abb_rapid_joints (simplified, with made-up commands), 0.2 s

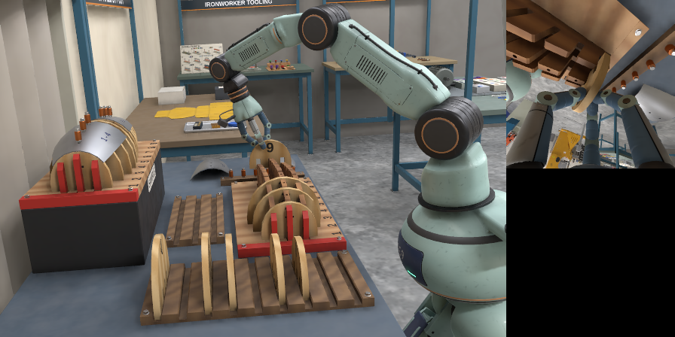R joints 43 41 66 -8 84 48, 350 -413 148, -37 3 -93, 0 -100 -3, 5, tips 0 -15 145, 4 7 142, -6 7 142. Torso joints 262. Base. Camera 489 1104 517, -7 -96 -28, -100 9 -5
MoveAbsJ [43.2,40.7,66.4,-7.8,83.8,48.1], v10, fine, tool0;
g_MoveTo 5.3;
Set_thumb [0.0,-15.2,144.7];
Set_index [4.1,6.7,142.3];
Set_middle [-5.8,6.7,141.9];
Set_torso [262.2];
Set_base [0.0,0.0,0.0];

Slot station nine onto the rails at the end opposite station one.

MoveAbsJ [43.1,41.8,66.9,-7.6,82.5,48.3], v80, fine, tool0;
g_MoveTo 26.0;
Set_thumb [0.0,13.0,125.7];
Set_index [-22.7,-12.7,115.3];
Set_middle [20.9,-11.7,116.8];
